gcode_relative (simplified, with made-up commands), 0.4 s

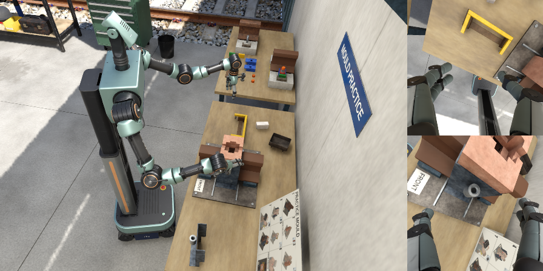R 551 -294 242, 34 42 -84, 88 18 45, 126, tips 0 -82 141, 12 81 143, -12 81 142. L 664 280 309, 0 0 -100, 12 -99 0, 80, tips 0 49 146, 12 -48 147, -12 -48 147. Base. Camera 290 -1171 1469, 9 68 -73, 99 -11 2

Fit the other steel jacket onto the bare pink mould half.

T1 G91 G1 X0.4 Y0.6 Z-0.1
T2 G91 G1 X0.3 Y1.7 Z-0.5 A0.0 B0.0 C0.0 S80.6
M100 (base) -1.3 -1.5 -0.2
